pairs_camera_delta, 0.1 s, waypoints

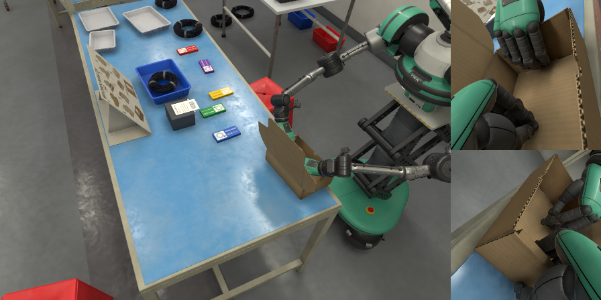R 244 1 1353, -24 71 66, 51 67 -54, 9, tips 15 37 122, 21 61 123, 4 61 123, -13 64 122, -27 66 109. L 304 101 1272, -16 56 81, 81 55 -21, 0, tips 14 -47 122, 22 -49 125, 4 -47 123, -13 -51 122, -28 -53 109. Base. Camera 1794, 1 -65 -76

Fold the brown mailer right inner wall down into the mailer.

R: position x=+1 y=+4 z=-4 rotation rx=-0.6 ry=-0.2 rz=-0.3 grip=-9 thumb thumb_x=+4 thumb_y=+29 thumb_z=-14 index index_x=+0 index_y=-11 index_z=-4 middle middle_x=+1 middle_y=-6 middle_z=-2 ring ring_x=+0 ring_y=-3 ring_z=+0 little little_x=+0 little_y=-3 little_z=+0 | L: position x=+2 y=+12 z=+11 rotation rx=-1.0 ry=+1.3 rz=-1.0 thumb thumb_x=+6 thumb_y=-27 thumb_z=-17 index index_x=-4 index_y=+18 index_z=-9 middle middle_x=+1 middle_y=+6 middle_z=-3 ring ring_x=+0 ring_y=-1 ring_z=+0 little little_x=+0 little_y=+0 little_z=+0 | base forward=+0 left=+0 turn_left=+0.0
